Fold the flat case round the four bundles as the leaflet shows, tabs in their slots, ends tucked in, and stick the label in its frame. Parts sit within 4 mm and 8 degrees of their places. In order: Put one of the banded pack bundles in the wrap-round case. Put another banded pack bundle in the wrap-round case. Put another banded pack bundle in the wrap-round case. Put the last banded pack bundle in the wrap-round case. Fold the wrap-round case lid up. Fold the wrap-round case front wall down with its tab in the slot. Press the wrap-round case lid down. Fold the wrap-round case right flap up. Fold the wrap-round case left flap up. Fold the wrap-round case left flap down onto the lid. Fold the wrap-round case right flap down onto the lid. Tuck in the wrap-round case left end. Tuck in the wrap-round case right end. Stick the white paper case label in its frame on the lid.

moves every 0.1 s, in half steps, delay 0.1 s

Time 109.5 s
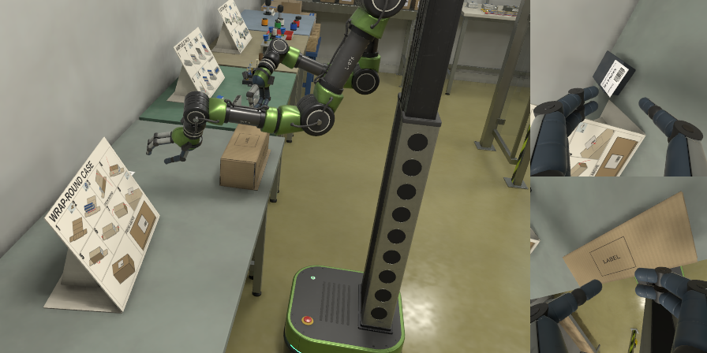C529 R501676687483594470546534582040t500471629i512528631m488528631e603648712 L426684605422560518562572529056t500537646i512464646m488464646e544642600

L447490482466512533500
L447492482465510531500
L447492482463510530500
L447492482463508530500
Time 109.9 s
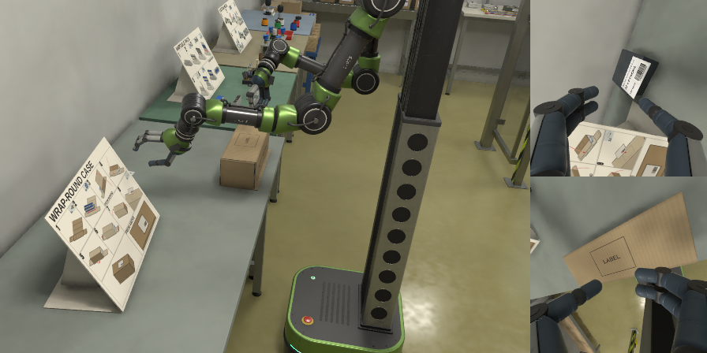C529 R501676687483594470546534582040t500471629i512528631m488528631e603648712 L416683601413548513549587509056t500537646i512464646m488464646e542641600

L448490484464506528500
L465492490476504520500
L484494496486502512500
hold
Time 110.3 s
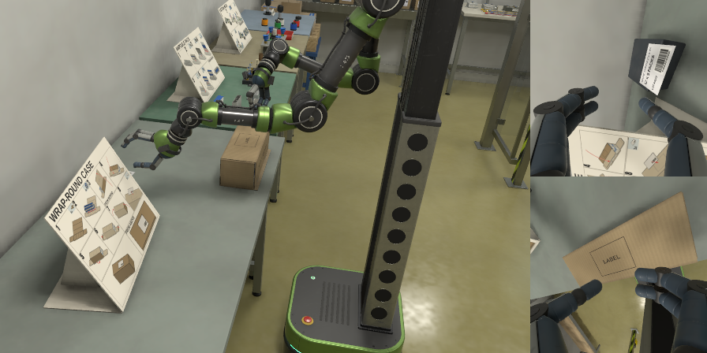C529 R501676687483594470546534582040t500471629i512528631m488528631e603648712 L409681599408538509538592493056t500537646i512464646m488464646e540640601

hold
hold
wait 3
R502500501
hold
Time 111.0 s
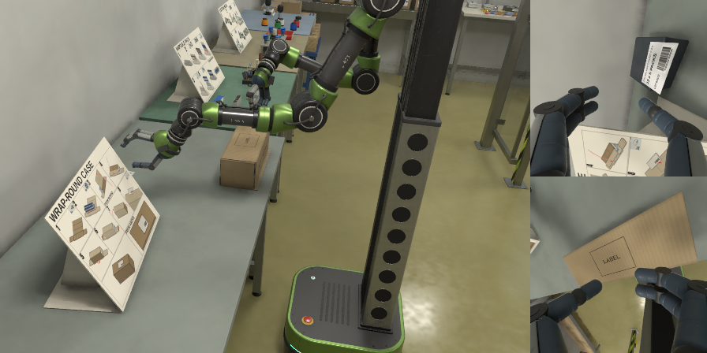C529 R501676687483594470546534582040t500471629i512528631m488528631e603648712 L409681599408537508536593492056t500537646i512464646m488464646e540640601

hold
R504504502 L502504501
R504518502e497518501 L502516501e496516500
R502536501e497536501 L502534501e496534500
R502552501e497550501 L502550501e498548499
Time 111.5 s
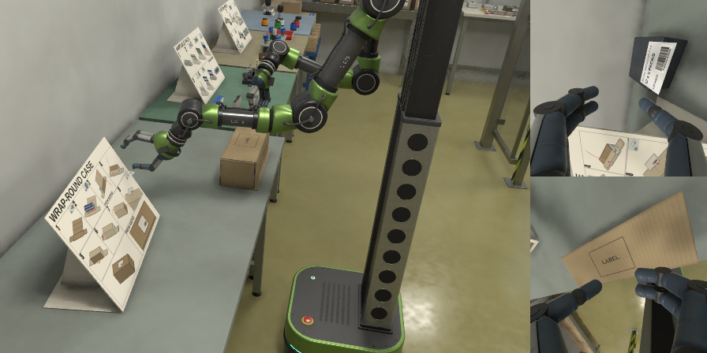C529 R502678687483594470546534582040t500471629i512528631m488528631e603649712 L409683599408537508537593492056t500537646i512464646m488464646e540640601

R502558501e498552499 L502558501e498552499
R502558501e498552499 L502558501e498550499
R502552501e497552501 L503552499e498550499
R502540501e496552500 L503538499e498550499
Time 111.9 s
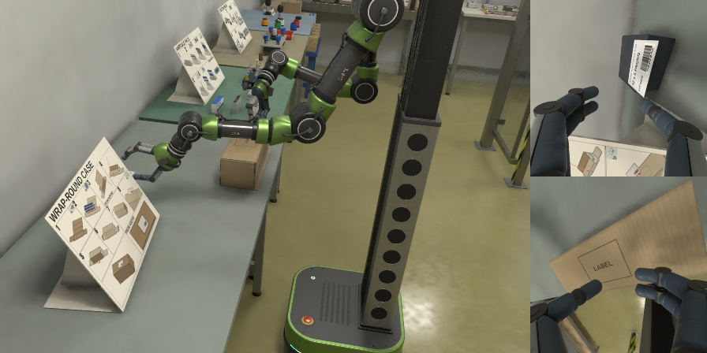C529 R501689688483594470546534582040t500471629i512528631m488528631e603659712 L409694599407537508536593492056t500537646i512464646m488464646e540651601

Re494536499 Le498534499
L502506501
hold
hold
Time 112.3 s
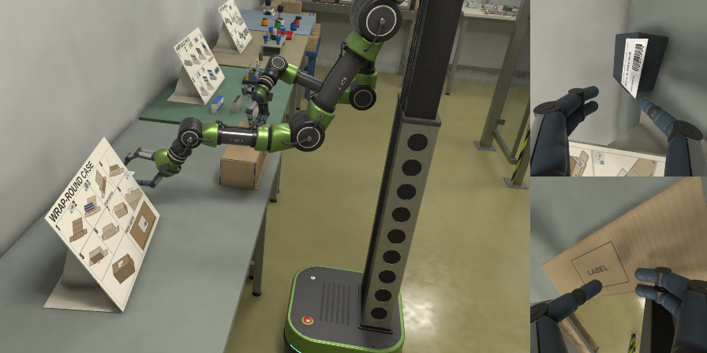C529 R501691688483594470546534582040t500471629i512528631m488528631e603664712 L409697599407537508536593492056t500537646i512464646m488464646e540656601

L500516500503500514500t500495500i500505500m500505500
L496532500506500526500
L496546500509500536500t500495500i500505500m500505500
L496548500509500541500t500495500i500505500m500505500
